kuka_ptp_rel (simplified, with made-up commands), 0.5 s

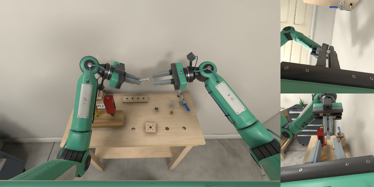R joints 33 32 -31 100 -68 65 -71, 568 -69 305, -3 98 -18, 98 6 17, 30. L joints 27 1 -8 104 -112 97 129, 569 11 293, 3 -90 -43, 100 2 4, 6. Torso joints 795. Base. Head 0 50. Camera 133 -1 731, 64 0 -77, 0 -100 0

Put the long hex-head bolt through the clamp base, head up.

R: PTP_REL {A1 -0.05, A2 -0.15, A3 -0.16, A4 0.11, A5 -0.23, A6 -0.19, A7 0.10}
L: GRIP(0.0)
